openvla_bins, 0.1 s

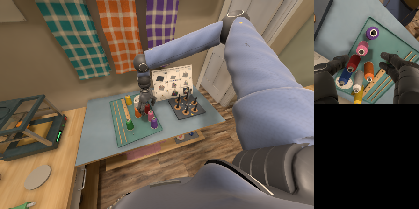R -72 31 795, 1 68 73, -61 58 -53, 86, tips 0 -60 177, 15 48 178, -15 48 178. Base. Camera 763, 0 -68 -73

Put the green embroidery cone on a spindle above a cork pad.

110 134 122 128 128 128 115 128 130 128 128 128 128 128 128 128 128 128 128
